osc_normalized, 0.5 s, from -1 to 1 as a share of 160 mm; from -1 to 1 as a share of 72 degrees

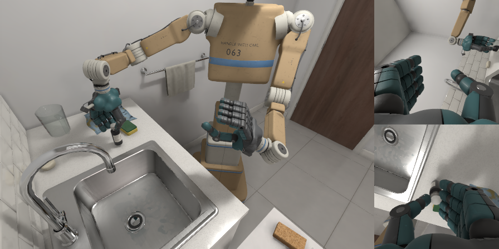R 432 -599 139, -3 -3 -100, -35 -93 3, 19, tips 0 -28 180, 43 18 183, 14 18 183, -14 18 183, -43 17 183. L 547 -133 295, -3 -88 48, -22 -47 -86, 75, tips 0 52 181, 43 -49 184, 14 -49 184, -14 -49 184, -43 -49 184. Camera 1062 -184 673, -78 -8 -62, -11 99 2

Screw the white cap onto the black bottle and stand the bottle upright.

[0.000, 0.000, -0.006, 0.000, 0.000, 0.000, 0.95, 0.000, 0.000, 0.000, 0.000, 0.000, 0.000, 0.000, 0.000, 0.000, 0.000, 0.000, 0.000, 0.000, 0.000, 0.000, 0.000, 0.000, 0.000, 0.000, 0.000, 0.000, 0.03, 0.000, 0.000, 0.000, 0.000, 0.000, 0.000, 0.000, 0.000, 0.000, 0.000, 0.000, 0.000, 0.000, 0.000, 0.000]
